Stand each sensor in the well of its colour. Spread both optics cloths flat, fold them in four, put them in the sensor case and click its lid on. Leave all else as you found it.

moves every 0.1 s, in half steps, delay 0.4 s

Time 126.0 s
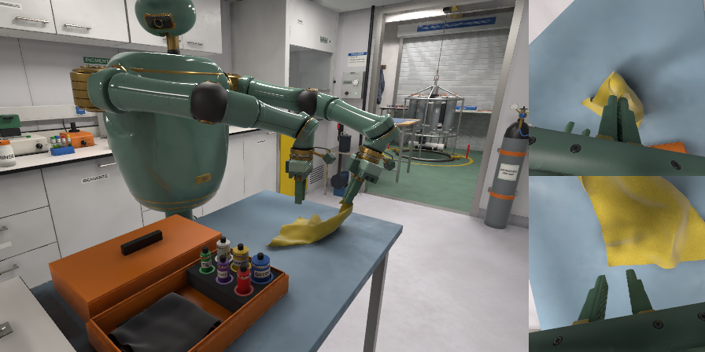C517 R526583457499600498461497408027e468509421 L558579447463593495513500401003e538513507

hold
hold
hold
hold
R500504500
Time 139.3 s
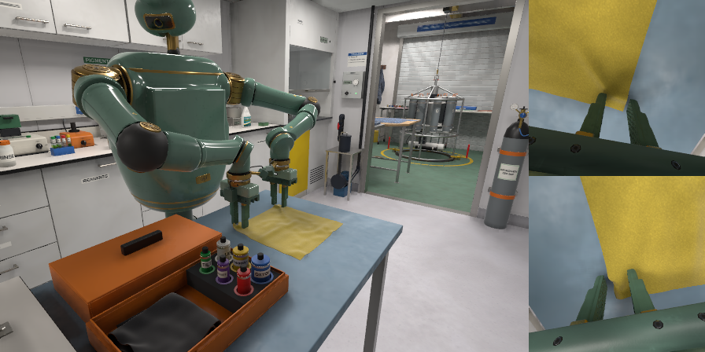C517 R482597446500600501578500437030e442528387 L512597484500600499419501559030e542521546

R506506496 L506506496
R506506496500500500495 L506506496500500500494
R507504494 L506504496
R505504493500500500496 L506504496502500501497
R507504494 L508504497
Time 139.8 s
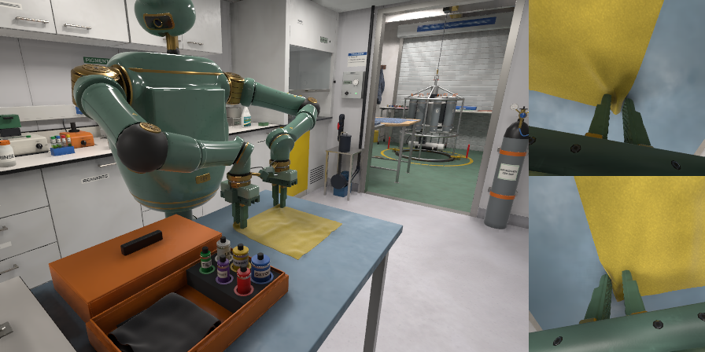C517 R482598446500600500578500437016e442528387 L512598484500600499419501559017e542521546

R507506494 L508504497500500500495
R507504494 L508504497
R505504493 L506504496
R504504495 L506504496
hold
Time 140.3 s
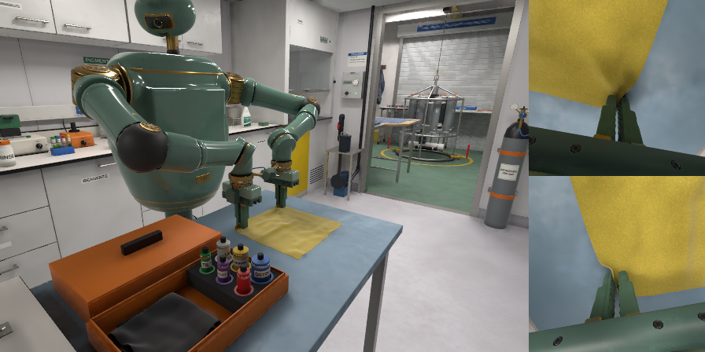C517 R484598445500600500578500438008e442528387 L513598483500600500419500559002e542521545

hold
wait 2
R501498498
R501496498
hold
hold
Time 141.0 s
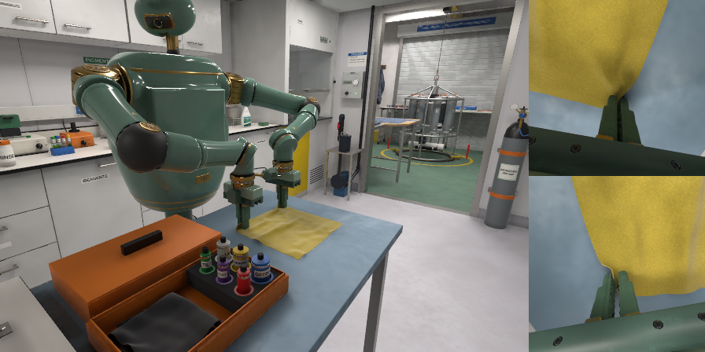C517 R484598444500600500578500437008e442528387 L514598482501600499419501559002e542521545

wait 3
R503500499500500500495
hold
hold
R500502500
hold
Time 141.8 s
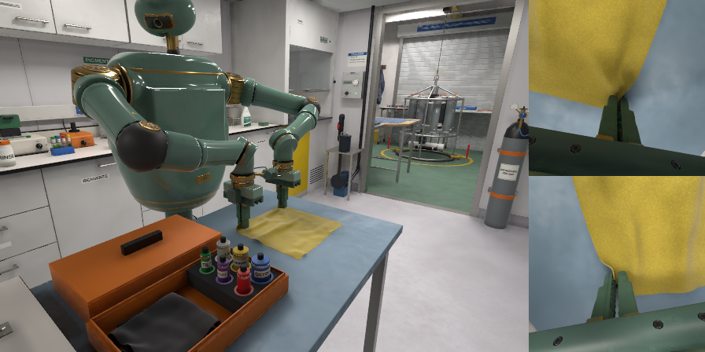C517 R484597444500600500578500437005e442527387 L514598482501600500419501559002e542521545

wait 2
R512482492 L512486492
R525460480 L525464482
R538442470 L537444472
R544436466 L544434466
R550432462 L548430461
R553436459 L553434459
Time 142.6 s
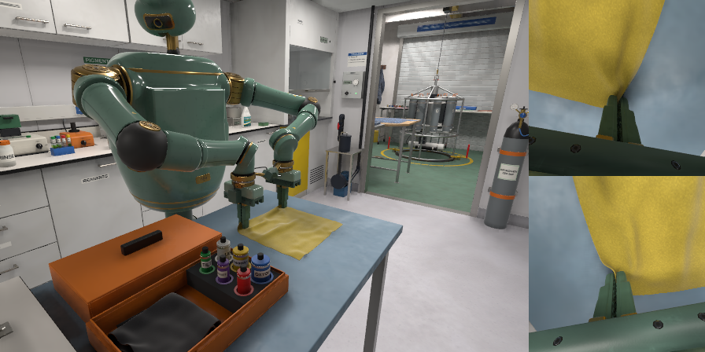C517 R485596443500600500578500437003e442527386 L515597482501600499419501559002e542520545

R559450455 L557448454
R563466450 L563466450
R566498449 L564498448
R563528450 L563526450500502500500
R557548454 L557546454
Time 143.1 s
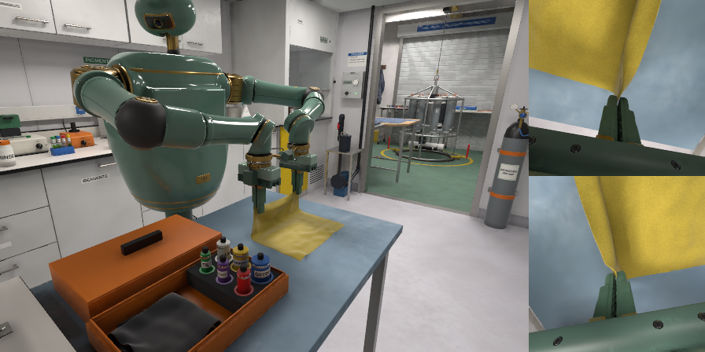C517 R497580434500600500578500438003e445515385 L527581473500600500419501559002e544511541

R551552458 L551552460
R545556464498498499500 L544556466499502497500
R538556470 L538556470
R533550477 L534552475498502499500
R527540481 L525542480
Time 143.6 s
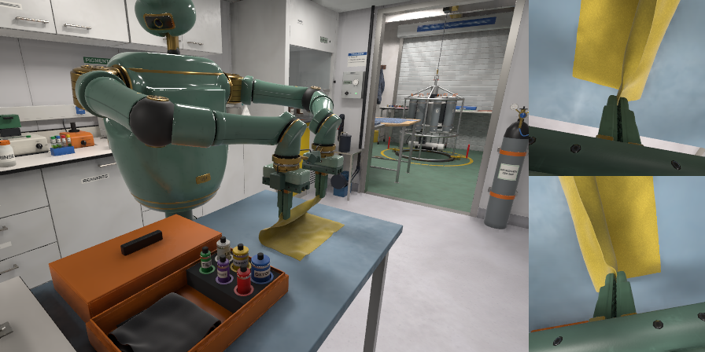C517 R514581421499600501578501438003e449517389 L543582460499600500420499560002e544512530

R515524489 L513526490
R503510497499500497521 L503510497499500497521
hold
hold
hold
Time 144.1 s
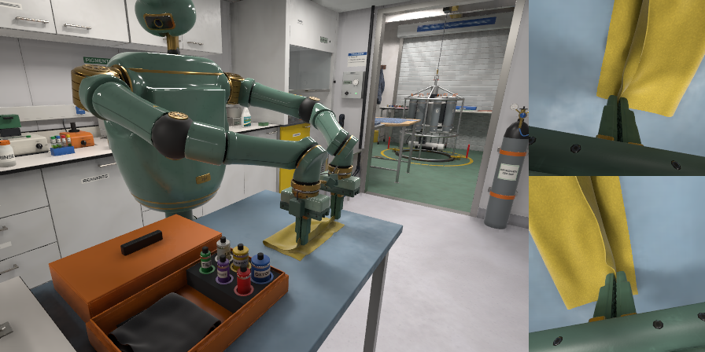C517 R524594413498600501579502438003e454524399 L553595452499600500421499561002e540521520

R503500499 L503500499
R515502489 L515502489
R528498479 L525498480
R526476478 L526476478
R515448484498500499514 L519452486500498500511
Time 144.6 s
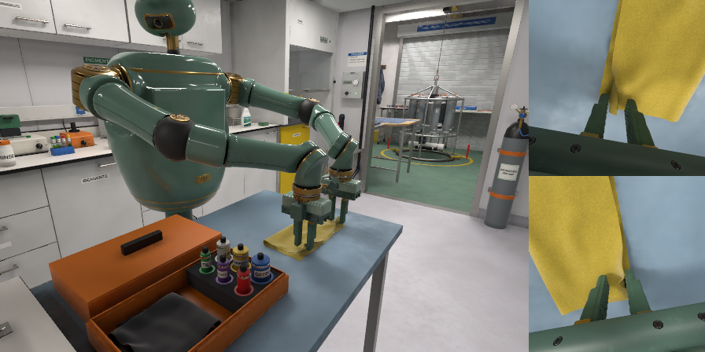C517 R524595413499600500579501438024e454525399 L554596452500600500421500561023e540522520

R484432487501500496500 L503446499500482500500
R450432486507500494500 L490458509501462498500
R421446483512500492500 L486478514501444498500
R404458481514500493500 L484494513500434500500
R399466483514500493500 L483504517499430502500e507486516
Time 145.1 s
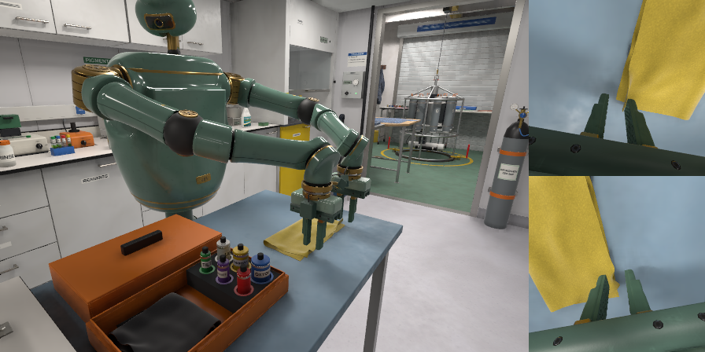C517 R529591409499600500579501438028e458523403 L559592448499600500420500561023e539520515

R398466485514500493500 L482506519499428502500
R397466482514500493500 L482508519500428500500
R395466482514500493500 L479510520502428501500
R399466483516500491500 L480508518502428501500
R399466483516500493500 L482506519499428502500
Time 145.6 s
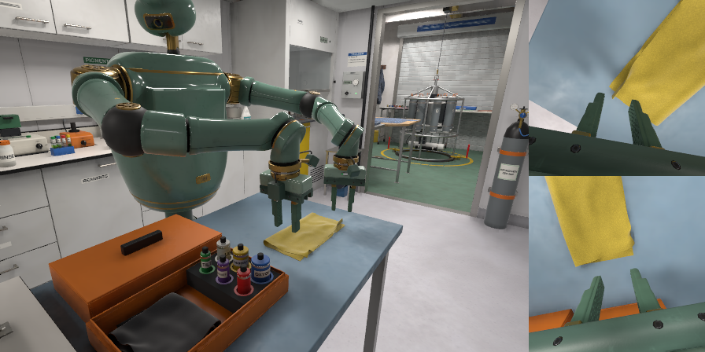C517 R510577404507599508579499438038e437518379 L556587451500600500401500516034e541515519

R401466484514500493500 L482508519500430500500
R407468484512498492500 L483508517500434500500
R425476487511498494500 L484506513500448500500
R447482492510500497500 L490502509499464502500
R472490495 L495502507500480500500
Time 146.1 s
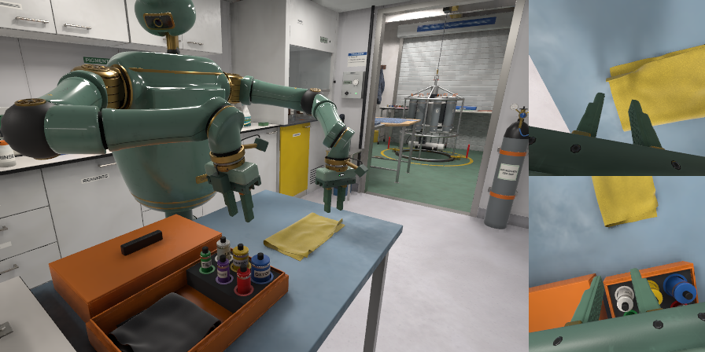C517 R485568399516597520578500438038e406516366 L551589455500600500412500453034e543513524

hold
hold
R499500502
L498500499499500502495
L497512497496500505500
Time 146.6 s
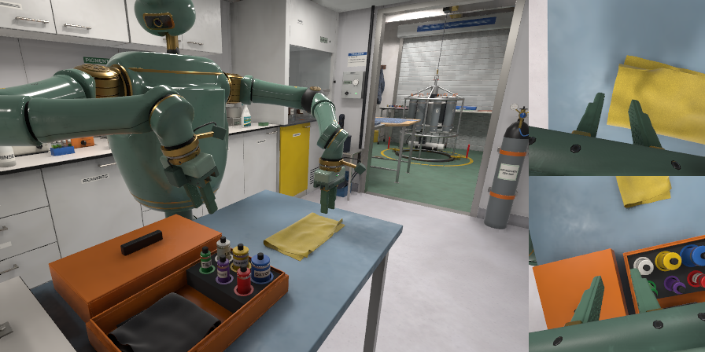C517 R468562396521594527579500438038e386513365 L548591458500600500439500421034e543512526

L497526492493500508500
L498534495493500506500
L499532497
L498524499
L499516497
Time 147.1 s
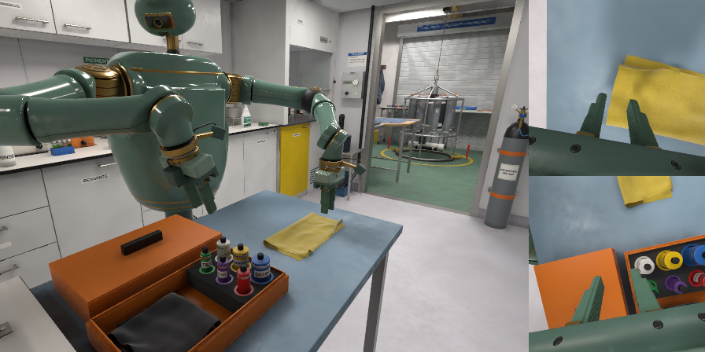C517 R468562396520594527579501438038e386513365 L547592458499600499439498421029e543512526

L498514499
L498516499
L498514499
hold
L498512499
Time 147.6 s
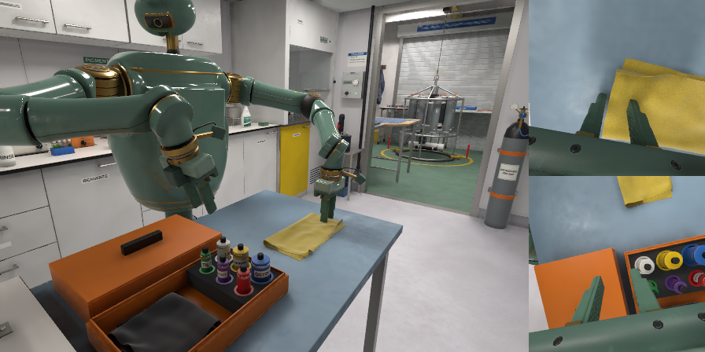C517 R468562396520594527579501438038e386513365 L547598457497600496439495421030e542517526

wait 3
L498510499
L496508499497502501493
L495506496
L494506493497500503490
L494506493
L493506497499500502493
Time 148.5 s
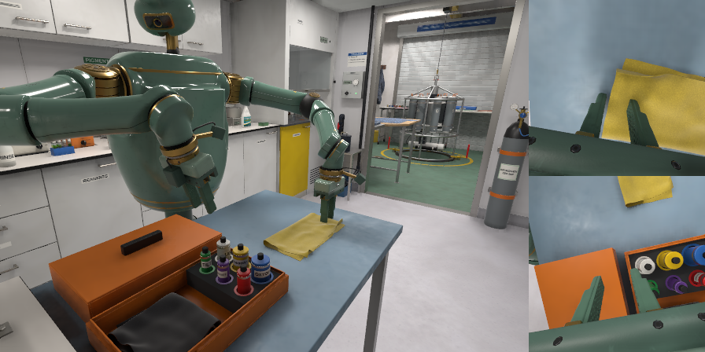C517 R468562396520594527579501438038e386513365 L547598457497600496439495421030e542517525

L491506494
L493506495499500502494
L493506495497500501500
L493508497
L493508497
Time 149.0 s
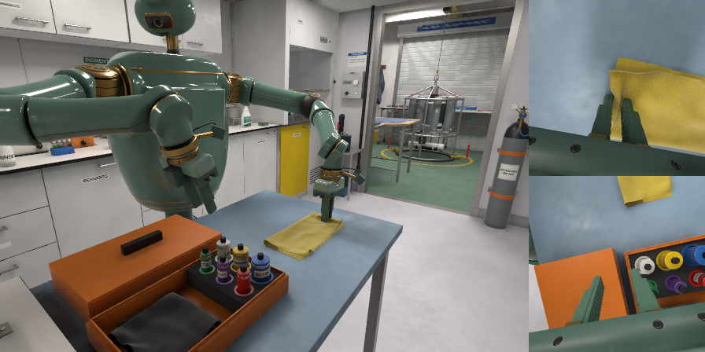C517 R468562396520594527579501438038e386513365 L546598456496600494439493421013e542517525

L493506497
hold
L498506499499500502500
hold
hold
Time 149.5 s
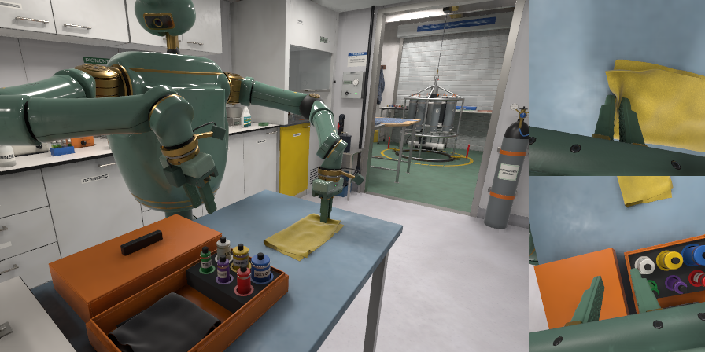C517 R468562396520594527579501438038e386513365 L545598454495600493439492421008e542517525

L500498500
L497498501
hold
hold
L499500502
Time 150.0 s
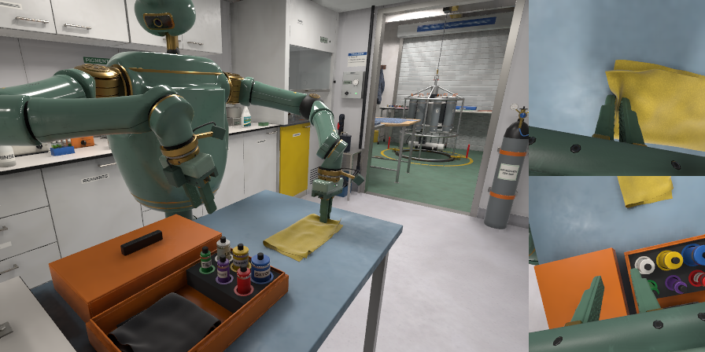C517 R468562396520594527579501438038e386513365 L545598454495600492439491421008e542518525

hold
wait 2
L492482493
L482462480
L474442468500500500495
L470432462
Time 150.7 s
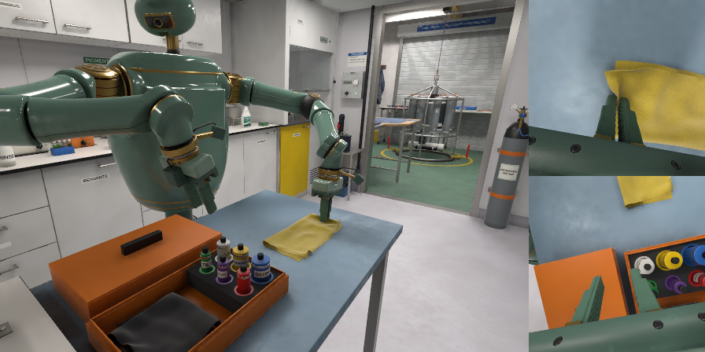C517 R468562396520594527579501438038e386513365 L545597454495600493439491421006e542517525

L466428456
L463432453
L460440449
L455450445
L451474439503502499500
